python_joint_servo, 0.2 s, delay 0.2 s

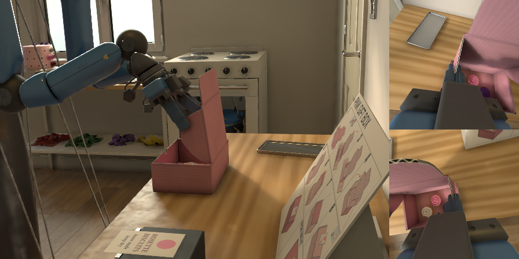R joints -12 -3 119 -7 -84 12, 511 -149 174, 53 -1 -85, -2 -100 0, 2. L joints -31 -9 112 -28 -59 36, 508 62 154, 78 0 -62, 0 -100 0, 6. Torso joints 721. Base. Camera 805 -1188 435, -24 94 -25, 97 24 -4
right.servo_j([-0.217, -0.055, 2.069, -0.126, -1.468, 0.214])
right.gripper.move(0.002)
left.servo_j([-0.544, -0.162, 1.952, -0.492, -1.026, 0.635])
left.gripper.move(0.006)
torso.move(0.721)
base.move(0.000, 0.000, 0.000)

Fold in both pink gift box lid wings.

right.servo_j([-0.318, -0.314, 2.068, -0.338, -0.938, 0.464])
right.gripper.move(0.000)
left.servo_j([-0.704, -0.259, 1.748, -1.163, -0.772, 1.355])
left.gripper.move(0.000)
